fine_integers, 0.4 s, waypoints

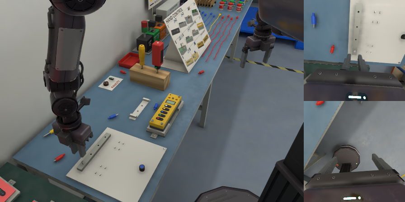R 403 -186 935, 0 0 -100, 0 -100 0, 110. L 220 607 864, 0 0 -100, -70 -71 0, 22. Base. Camera -353 550 1493, 74 -25 -63, -33 -94 -1
40291,-18565,93497,31406,-1,-32,11000,21956,60730,86393,-29022,11932,18,2170,0,0,0

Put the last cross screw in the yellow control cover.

40302,-18573,93493,31417,-5,-29,11000,21977,60468,81616,-29016,11929,22,2170,-3,-1,-1
